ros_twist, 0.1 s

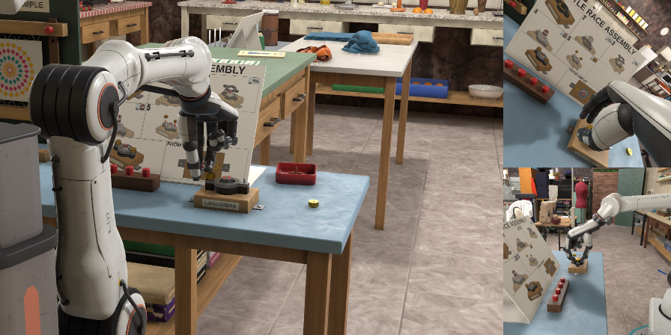R 544 162 877, 6 1 -100, 95 29 6, 21, tips 22 46 177, 34 87 178, 9 88 178, -14 57 93, -31 56 84. Base. Camera -699 -725 1334, 82 50 -29, 53 -85 3

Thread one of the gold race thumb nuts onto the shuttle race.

twist: {linear: {x: -0.003, y: -0.083, z: 0.003}, angular: {x: 0.00, y: 0.00, z: 0.00}}
gripper: {position: 0.021}
thumb: {thumb_x: -0.008, thumb_y: -0.013, thumb_z: 0.000}
index: {index_x: 0.000, index_y: 0.000, index_z: 0.000}
middle: {middle_x: 0.000, middle_y: 0.000, middle_z: 0.000}
ring: {ring_x: 0.000, ring_y: 0.000, ring_z: 0.000}
little: {little_x: 0.000, little_y: 0.000, little_z: 0.000}
cmd_vel: {linear: {x: 0.000, y: 0.000}, angular: {z: 0.00}}
